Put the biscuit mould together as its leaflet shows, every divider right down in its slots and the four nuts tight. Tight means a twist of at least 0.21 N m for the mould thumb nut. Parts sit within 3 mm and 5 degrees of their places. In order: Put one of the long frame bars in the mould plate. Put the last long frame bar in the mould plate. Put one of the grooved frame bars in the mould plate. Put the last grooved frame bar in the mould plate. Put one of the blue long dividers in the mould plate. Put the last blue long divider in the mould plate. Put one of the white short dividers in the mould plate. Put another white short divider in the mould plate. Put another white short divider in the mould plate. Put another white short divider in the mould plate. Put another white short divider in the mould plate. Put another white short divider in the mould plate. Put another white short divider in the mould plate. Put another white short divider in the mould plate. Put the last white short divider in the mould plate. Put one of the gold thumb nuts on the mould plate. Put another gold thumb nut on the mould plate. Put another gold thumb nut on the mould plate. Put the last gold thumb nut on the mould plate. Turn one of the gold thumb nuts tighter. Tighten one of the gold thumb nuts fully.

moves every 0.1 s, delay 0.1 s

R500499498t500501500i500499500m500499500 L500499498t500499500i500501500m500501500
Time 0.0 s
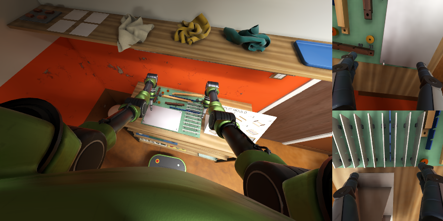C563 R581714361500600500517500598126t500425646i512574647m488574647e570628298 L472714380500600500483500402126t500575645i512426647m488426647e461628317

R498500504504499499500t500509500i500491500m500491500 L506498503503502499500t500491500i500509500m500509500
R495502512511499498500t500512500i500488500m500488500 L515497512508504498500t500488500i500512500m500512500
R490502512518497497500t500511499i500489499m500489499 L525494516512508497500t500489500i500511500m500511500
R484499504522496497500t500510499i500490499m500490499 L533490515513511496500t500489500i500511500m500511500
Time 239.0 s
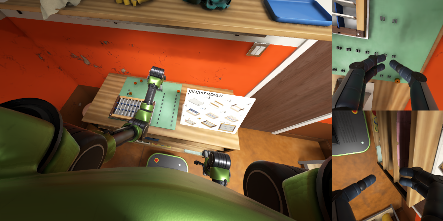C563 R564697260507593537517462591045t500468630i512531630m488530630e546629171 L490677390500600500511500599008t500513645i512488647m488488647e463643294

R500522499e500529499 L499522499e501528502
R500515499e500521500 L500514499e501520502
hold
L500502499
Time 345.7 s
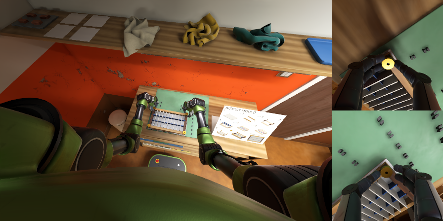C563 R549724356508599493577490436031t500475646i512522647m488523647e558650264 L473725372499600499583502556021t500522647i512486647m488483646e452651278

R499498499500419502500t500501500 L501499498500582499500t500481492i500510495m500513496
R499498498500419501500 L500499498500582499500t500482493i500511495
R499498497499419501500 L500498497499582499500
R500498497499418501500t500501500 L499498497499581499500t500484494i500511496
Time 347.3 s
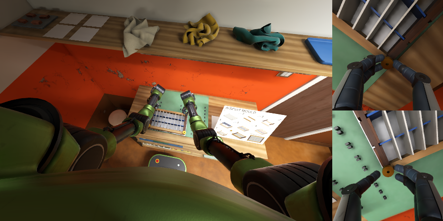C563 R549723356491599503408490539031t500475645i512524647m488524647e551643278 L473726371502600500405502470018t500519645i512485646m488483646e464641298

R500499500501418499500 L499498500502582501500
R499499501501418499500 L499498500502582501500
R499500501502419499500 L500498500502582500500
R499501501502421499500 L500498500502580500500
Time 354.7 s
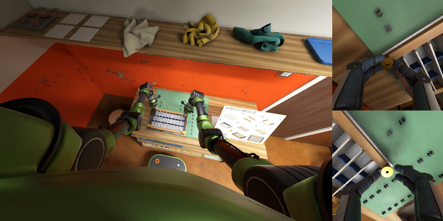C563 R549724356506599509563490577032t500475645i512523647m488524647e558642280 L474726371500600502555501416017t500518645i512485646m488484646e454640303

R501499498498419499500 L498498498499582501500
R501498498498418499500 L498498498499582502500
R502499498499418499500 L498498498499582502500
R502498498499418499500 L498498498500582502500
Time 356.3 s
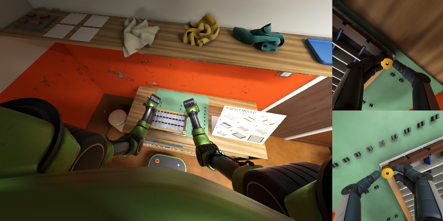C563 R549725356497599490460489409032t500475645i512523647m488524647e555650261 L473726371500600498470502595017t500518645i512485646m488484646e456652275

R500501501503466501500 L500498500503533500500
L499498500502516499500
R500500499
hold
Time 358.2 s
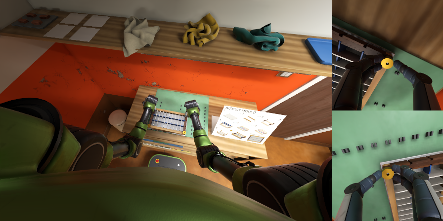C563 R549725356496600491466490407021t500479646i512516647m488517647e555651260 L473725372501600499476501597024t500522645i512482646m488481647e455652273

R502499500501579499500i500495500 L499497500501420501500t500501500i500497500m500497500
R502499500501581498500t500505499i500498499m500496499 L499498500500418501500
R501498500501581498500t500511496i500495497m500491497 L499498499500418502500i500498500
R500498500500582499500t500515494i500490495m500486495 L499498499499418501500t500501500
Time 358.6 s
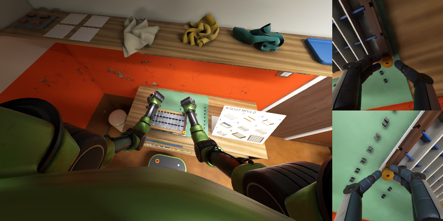C563 R549726356491599496409490459020t500478646i512513647m488518647e552648268 L473724372502600500413502550029t500524645i512478646m488478647e460649283

R500498500500582499500t500514494i500488495m500485494 L500498498498418501500i500499500
R500497500500582499500t500513495 L499498498498418501500
R501497500499582499500 L500498497497418500500
R501497500499582500500 L500498496497418500500
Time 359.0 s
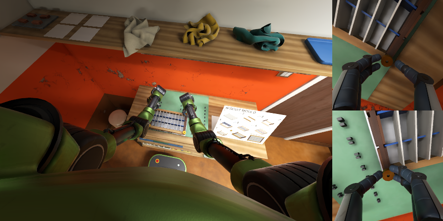C563 R549726355491600505410490542016t500482644i512512646m488517647e551643278 L473724372501600502406502467031t500525645i512477646m488477647e464642298

R501497500499582500500 L501498496497418500500
R502497499499582501500 L501498496498418499500
R502497499499582501500 L502498496498418499500
R502497499499582501500 L502498496498418498500
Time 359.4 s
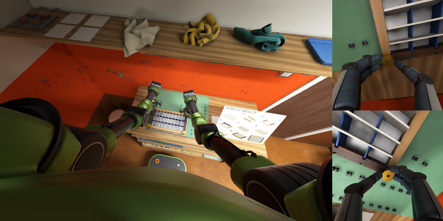C563 R548726355498600510473490596016t500481645i512512646m488517647e553638286 L473724371500600502464502407031t500525645i512477646m488477647e463635308

R502497499500582501500 L502498496498418498500
R502498498500582501500 L503497497499418498500
R502498498500583502500 L503497497499418498500
R501498498500583502500 L503497497500418498500
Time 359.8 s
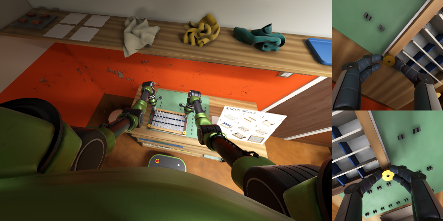C563 R548726355507599508554490583016t500481645i512511646m488517647e557640283 L473725371499600501547502412031t500525645i512477646m488477647e456638304

R501498498501583502500 L503498497500418498500
R500497499501583502500i500491497 L502498498500418498500
R500498499501583502500 L502498498501418498500
R499498499502582502500 L501498498501418498500
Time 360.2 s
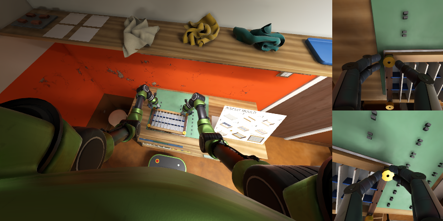C563 R549726356511599501599489513016t500481645i512511646m488517647e559645273 L473724371498600500598502478031t500525645i512477646m488477647e452646291

R499498499502582502500 L501500498501418498500
R499498499502579501500 L501501499502421498500
R498497500502574501500 L501503500502426499500
R498497500503568501500 L501503501503433499500
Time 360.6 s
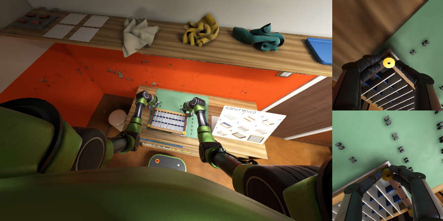C563 R549726356508599492574489433016t500481645i512511646m488517647e558650263 L473725371499600498580502560031t500525645i512477646m488477647e452651277

R497497501503551501500 L501502501503450499500
R496497501503531501500 L501501501
L500500501502486500500
R496497502 L500500500
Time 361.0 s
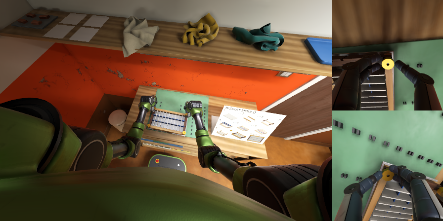C563 R549726356502599490523490403016t500481645i512512646m488517647e556651259 L473726372501600499533500594031t500525645i512477646m488477647e452653271

hold
hold
hold
R497497500501497501500t500511496i500492496m500487495
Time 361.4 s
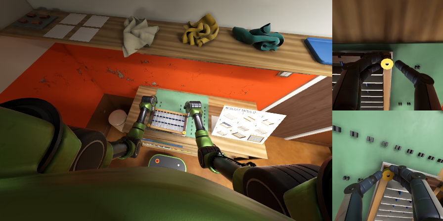C563 R549726356502600491519490402016t500481645i512512646m488517647e556651259 L473726372500600500528500596031t500525645i512477646m488477647e453653271

R497496499501491501500t500504499i500496499m500494499 L500500499
R497494498501474501500t500499500i500501500m500501500
R497492498501455500500t500498500i500502500m500502500
R496492498500438500500t500498500i500503500m500503500 L500499499
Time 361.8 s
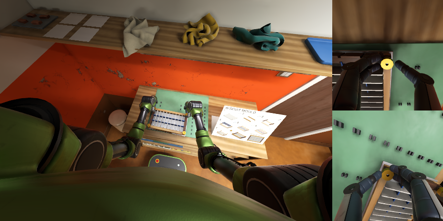C563 R549726355503600491532490406020t500479645i512513647m488518647e557651259 L473726372500600500528500596031t500525645i512477646m488477647e453653271

R497493498501427501500t500498500i500503500m500505500
R498495499501422501500t500496500i500509500m500505500
R499497500501420502500t500495500
R499498500500419502500
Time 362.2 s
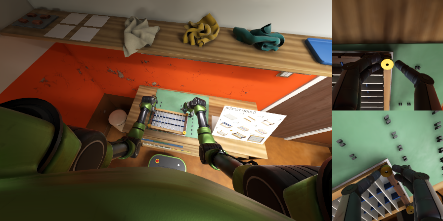C563 R549724355510599495587489452030t500475645i512520647m488523647e559650263 L474726372500600500528500596031t500525645i512477646m488477647e453653272

R499498499500418502500t500501500i500502500
R499498498499418501500t500503500
R499498498499418501500
R500498497499419501500
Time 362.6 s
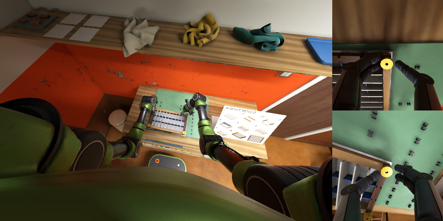C563 R549724355509599504593490535032t500475645i512523647m488524647e559646273 L474726372500600500528500596031t500525645i512477646m488477647e453653271

R500498497498419500500
R501498497498419500500
R501499498498419499500
R501499498499419499500
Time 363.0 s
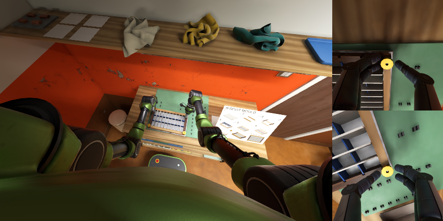C563 R549724355503599510534490593031t500476645i512523647m488524647e557641282 L474726372500600500528500596031t500525645i512477646m488477647e453653271

R501499499499418499500
R502499499499418499500
R502498499499418499500
R502499499499419499500
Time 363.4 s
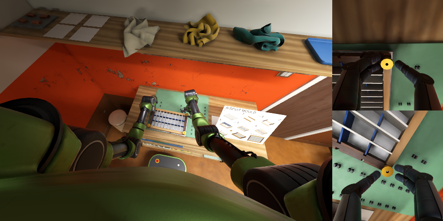C563 R550724355495599509452490587031t500476645i512523647m488524647e553640284 L474726372500600500528500596031t500525645i512477646m488477647e453653271

R501499499500418499500
R501499500500418499500
R501499500501418499500
R501499500501418498500
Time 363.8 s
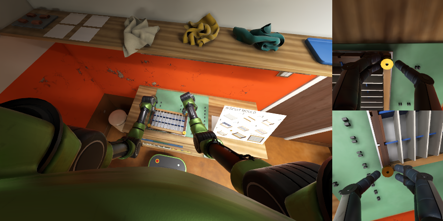C563 R550724355490599502403490520031t500476645i512523647m488524647e552644276 L474726372500600500529500596031t500525645i512477646m488477647e453653271

R500499500501418499500
R500499500501418499500
R500500501501419500500
R500502501502421500500
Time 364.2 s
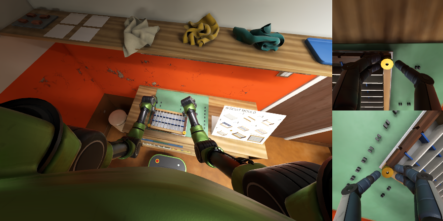C563 R549724355492599493421490439031t500476645i512523647m488524647e553649266 L474726372500600500529500596031t500525645i512477646m488477647e453653271

R499504501502424500500
R500504501503436500500
R500502502503458501500
hold
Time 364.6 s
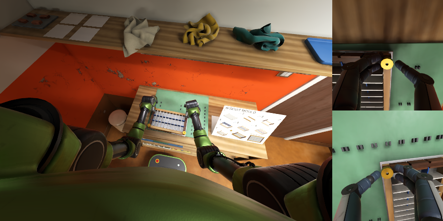C563 R549725355499599490486490402031t500476645i512523647m488524647e555651260 L474726372500600500528500596031t500525645i512477646m488477647e453653272

hold
R500500499501497500500
hold
R500499499
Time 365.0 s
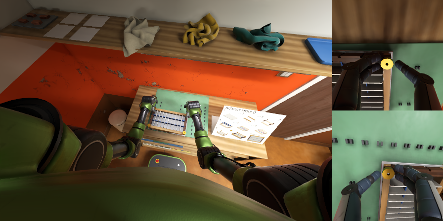C563 R549725356500600491498491400031t500476645i512523647m488524647e556651258 L474726372500600500528500596031t500525645i512477646m488477647e453653271

hold
hold
hold
L501499498
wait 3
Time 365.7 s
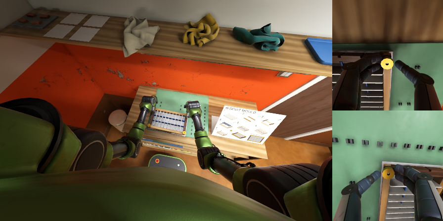C563 R549725356500600491499491400031t500476645i512523647m488524647e556651258 L474726372500600500528500596031t500525645i512477646m488477647e453653271

L500499499500503500500t500497500i500503500m500504500
L500499499500508500500t500495500i500504500m500506500
L500499499500524500500i500504500
L500499499500540500500t500495500i500504500m500506500
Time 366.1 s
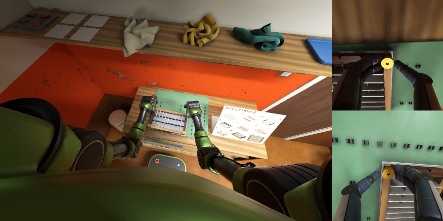C563 R549725356500600491498491400031t500476645i512523647m488524647e556651258 L474726372500600500533500595025t500522645i512480646m488481647e453653271

L501500498500555500500t500501500i500504500m500506500
L501500498500566500500i500504501m500506500
L501499499501574499500i500505500m500500499
L501498500501579498500t500499500i500505500
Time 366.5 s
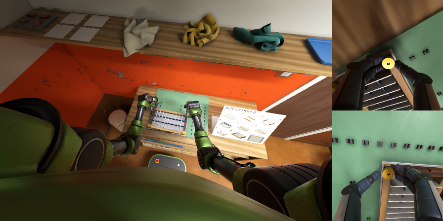C563 R549725356500600491498491400031t500476645i512523647m488524647e556651258 L474726371499600499578502563021t500523646i512483647m488487647e452652275

L502498500500579498500t500499500i500503500
L502498500500575498500t500491497i500507497m500509497
L502498499499568499500t500481493i500515494m500516495
L501497498499558499500t500475489i500522490m500521492
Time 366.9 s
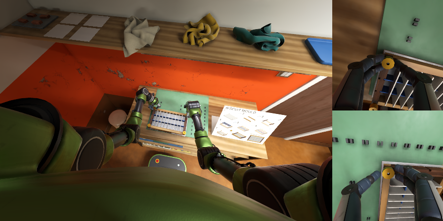C563 R549725356500600491498491400031t500476645i512523647m488524647e557651258 L474726371499600501599501487018t500521645i512484647m488487646e452648288

L501497498499551499500t500477489
L501497498499545500500
L501497498499543500500t500478490
L501497497499542500500m500520491
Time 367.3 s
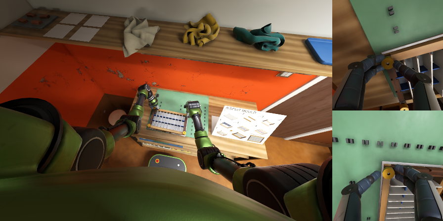C563 R549725356500600491498491400031t500476645i512523647m488524647e556651258 L474726371500600501578500438016t500519644i512485647m488487646e453642299

L501497497499542500500
L501497497499542500500
L501497497500542501500
L501497497500542501500
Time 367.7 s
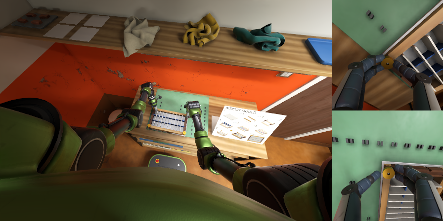C563 R549725355500600491498491400031t500476645i512523647m488524647e556651258 L474726371501600501544500410016t500519644i512485647m488487646e456637306

L500497497500542501500
L500497497499542501500
L500497497499542501500
L500497497499542501500
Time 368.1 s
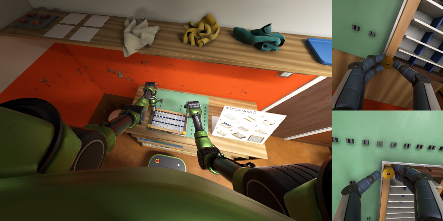C563 R549725355500600491498491400031t500476645i512523647m488524647e556651257 L474726371501600501507501400016t500519644i512485647m488487646e459634310

L500497497500542501500
L500497497500542501500
L499497497500542501500
L499497497500542501500
